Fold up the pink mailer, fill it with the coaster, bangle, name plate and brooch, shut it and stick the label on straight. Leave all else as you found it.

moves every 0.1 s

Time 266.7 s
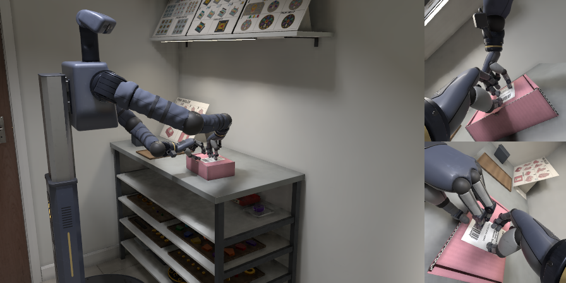C514 R505636715505600503456499590036t515521624i524572625m506573625r490540566l478539560e486577623 L490632705565566538443575466020t515471624i523436626m506436625r490460566l479461560e402604747

L500501500
hold
hold
Ri501507502
Li500499500m500499500
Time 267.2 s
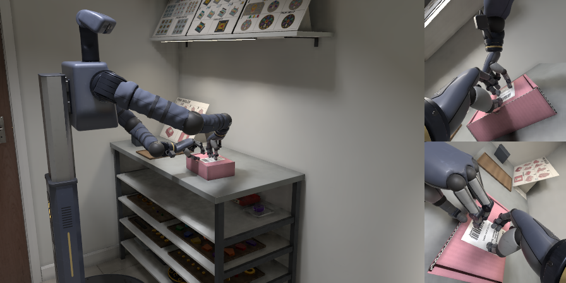C514 R505636715505600503456500590035t515522624i524572625m506573625r490540566l478539560e486577623 L489632705565566538443575466020t515471624i523436626m506436625r490460566l479461560e402604746

R499508500 L497499503t500505500i500494500m500494500
R499500500t500503500 L489495503t500502500i500497500m500497500
R504495502t501500500 L479490506t500508500i500493500m500492500
R511491507t501497500i501506500 L468485509t500504500i500496500m500496500e487498520
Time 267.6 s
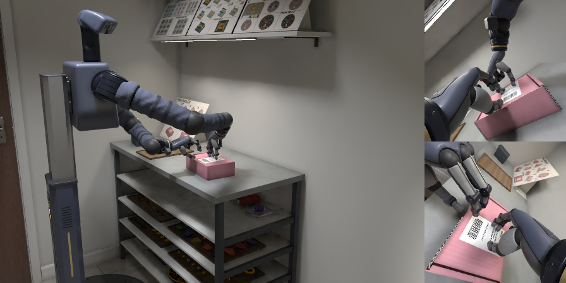C514 R507635716504600502456500590036t515525624i524579627m506573625r490540566l478539560e486577623 L482628707564567537443574466031t515476624i524430626m506430625r490460566l479461560e399605750

R516493510i500497499 L464484517t500508500i500493500m500493500e483495527
R517501510i499494498 L465487525i500494500m500494500e478494531
R513508507t500499500i499494499 L468490531t500507500i500493500m500493500e475492534
R506510504 L471491534t500510500i500491500m500491500e473490534
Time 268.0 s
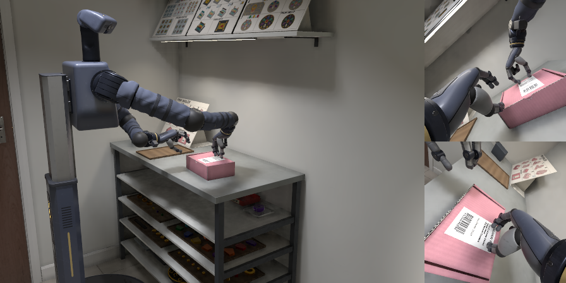C514 R513636720504600502455500590036t515522624i524573625m506573625r490540566l478539560e486575631 L467623718564567537443574466047t515483624i524422626m506422625r490460566l479461560e389602763

R501510501 L476493529e476490528
R500511498 L482495520e482492520
R501513498 L491498512
R501513498 L499500505
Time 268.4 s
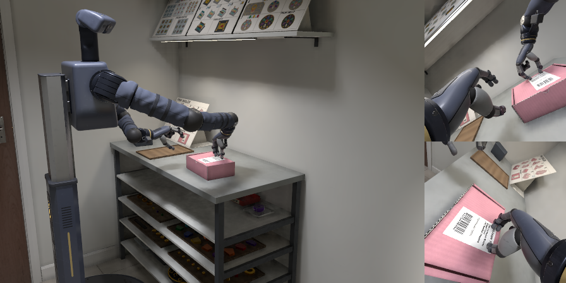C514 R513636720505600503456499590036t515521624i524571625m506573625r490540566l478539560e485576632 L459620725565567537443575466059t515490624i524416626m506416625r490460566l479461560e381598772

R501508498
R501500498t501503500i500499500m500498500l500500499
R495495495t501507499i500496499m500496499r500500497l501500497
R486490491t501508499m500496499 L500500501
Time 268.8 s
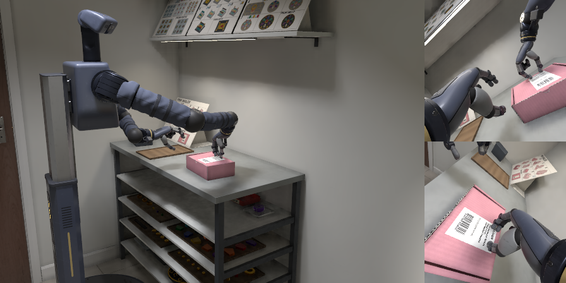C514 R511635719505600502456500590029t515525624i524569625m506570625r490540565l479539558e486576630 L461621726564567537443574466059t515490624i524416626m506416625r490460566l479461560e381598772

R476491486t500498500i500502500m500502500r500500501l500500501e503497471
R468496481m500503501r500500502l500500502e501498466
R469503482t499494501
R476508487
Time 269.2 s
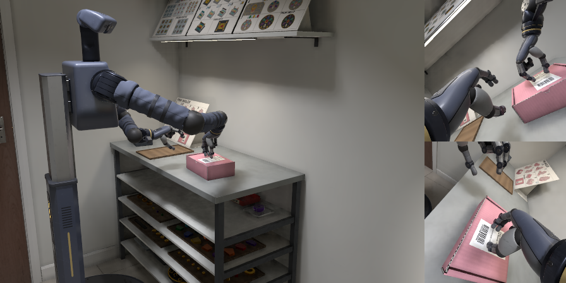C514 R499634711505600502456500590035t515522624i524572625m506572625r490540566l479539559e486575617 L460620726564567537443575466059t515490624i524416626m506416625r490460566l479461560e381598772

R486510493
R495510497
R499510500
R500510500
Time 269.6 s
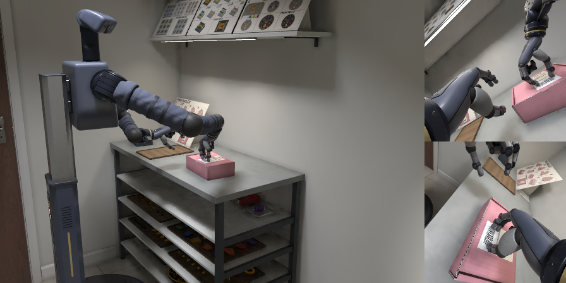C514 R496637710505600503456500590036t515520624i524572625m506572625r490540566l479539559e485577614 L460620726564567538443575466059t515490624i524416626m506416625r490460566l479461560e381598772

R500512499
Ri500501501
R501507499
R501499499t500502500
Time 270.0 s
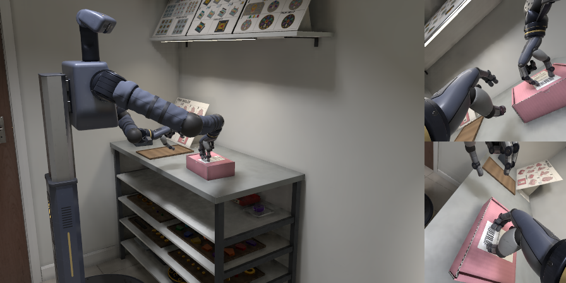C514 R496636710505600502456500590036t515521624i523572625m506572625r490540566l479539559e485577614 L460621726564567537443575466059t515490624i524416626m506416625r490460566l479461560e381598772

R501496499i501501501
R500496500t500501500
hold
Ri500500499
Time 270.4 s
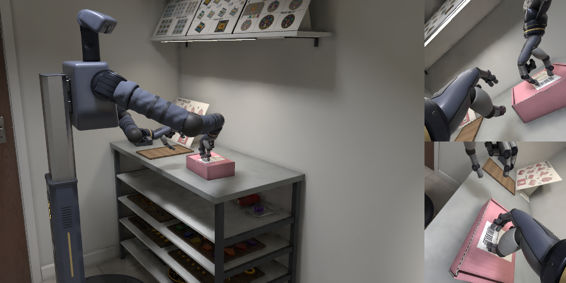C514 R496635710505600502456500590035t515522624i524573626m506572625r490540566l479539559e486577614 L460621726564567537443575466059t515490624i524416626m506416625r490460566l479461560e381598772

Rt500499500
hold
hold
R500500500 L499500499
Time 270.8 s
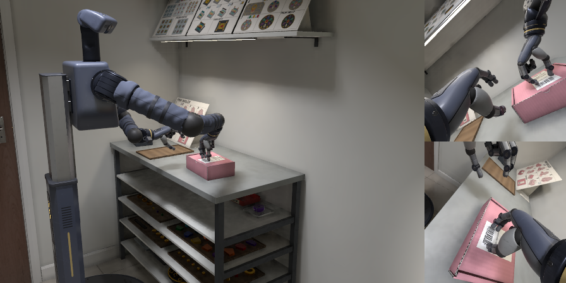C514 R497635710505600502456500590036t515521624i524573625m506572625r490540566l479539559e486577614 L460621726564567537443574466059t515490624i524416626m506416625r490460566l479461560e381598772

R500500500
hold
hold
R501494499m500501500
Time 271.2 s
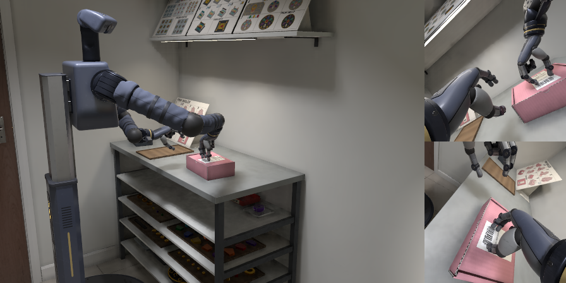C514 R497635710505600502455500590036t515521624i524573625m506572625r490540566l479539559e486577614 L460621726564567537443574466059t515490624i524416626m506416625r490460566l479461560e381598772

R503487497t500497500i500503500m500504500
R508482489
R514481481t500496500i500504500m500504500
R521484473t500496500i500503500m500503500e502488480
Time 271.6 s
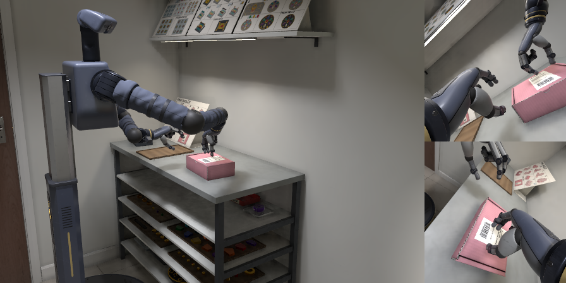C514 R502627704505600502456500590044t515518624i524576625m506577625r490540566l479539559e487574610 L460621726564567537443574466059t515490624i524416626m506416625r490460566l479461560e381598772

R526489466t500496500i500504500m500503500e501489478
R529491463t500496500i500504500m500504500e499491479
R529491463t500497500
R529491464t500496500i500504500m500504500 L499500500
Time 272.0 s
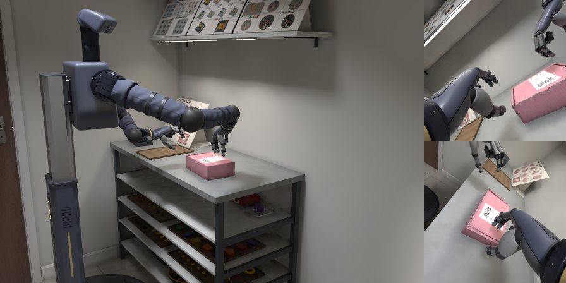C514 R515623688505600503456500590052t514513624i524580625m506581625r490540566l479539559e486569600 L460621726564567537443574466059t515490624i524416626m506416625r490460566l479461560e381598772

R528491464
R527491465t501496500i500503500m500503500
R525492468
R519495476
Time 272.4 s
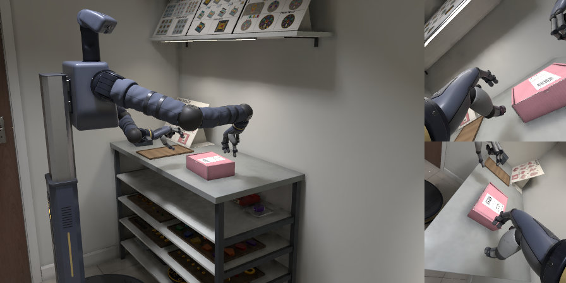C514 R526620674505600503456500590059t515509624i524584625m506584625r490540566l479539559e486567595 L460621725564567537443574466059t515490624i524416626m506416625r490460566l479461560e381598772

R512496485
R506498493
hold
hold
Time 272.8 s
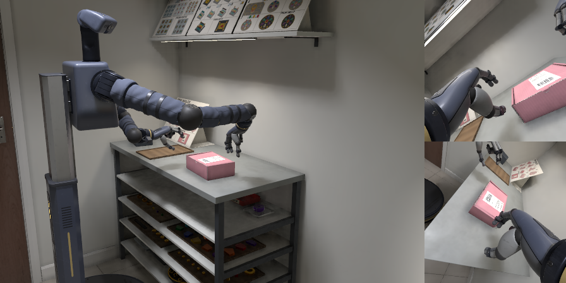C514 R529619671505600502456500590060t515509624i524584625m506584625r490540566l479539559e486566594 L460621726564567537443574466059t515490624i524416626m506416625r490460566l479461560e381598772

hold
hold
R499500500
hold
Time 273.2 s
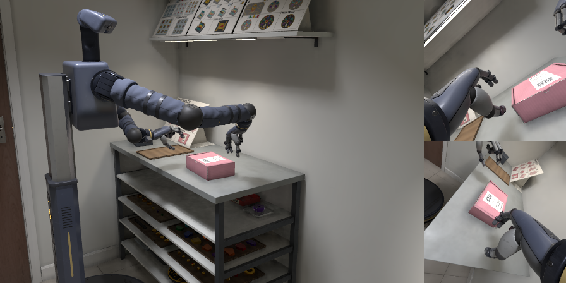C514 R528619671505600502455500590060t515509624i524584625m506584625r490540566l479539559e486566594 L460621726564567537443574466059t515490624i524416626m506416625r490460566l479461560e381598772

hold
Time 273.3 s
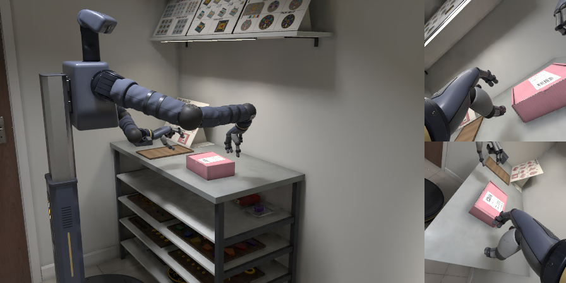C514 R528619671505600502455500590060t515509624i524584625m506584625r490540566l479539559e486566594 L460621726564567537443574466059t515490624i524416626m506416625r490460566l479461560e381598772

hold
hold
hold
hold
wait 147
done
